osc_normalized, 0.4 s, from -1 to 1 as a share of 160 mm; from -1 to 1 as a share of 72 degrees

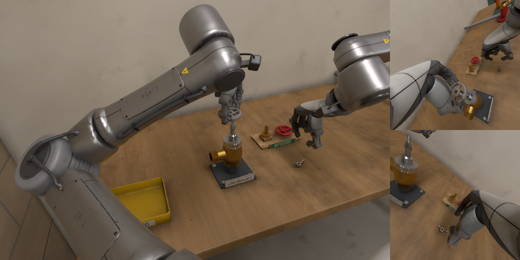R 488 -151 99, 0 0 -100, 100 2 0, 16, tips 16 28 123, 18 74 124, 7 47 80, -11 43 71. L 535 50 213, 0 0 -100, -78 62 0, 52, tips 13 -17 134, 26 -85 135, 7 -85 135, -11 -46 61. Base. Camera 57 262 510, 81 -20 -55, -29 -96 -7

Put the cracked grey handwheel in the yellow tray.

[0.000, 0.002, 0.001, 0.000, 0.000, 0.000, 0.68, 0.000, 0.000, 0.000, 0.000, 0.000, 0.000, 0.000, 0.000, 0.000, 0.000, 0.000, 0.000, -0.053, 0.487, -0.032, 0.000, 0.000, 0.000, 0.29, 0.000, 0.000, 0.000, 0.000, 0.000, 0.000, 0.000, 0.000, 0.000, 0.000, 0.000, 0.000, 0.000, 0.000, 0.000]
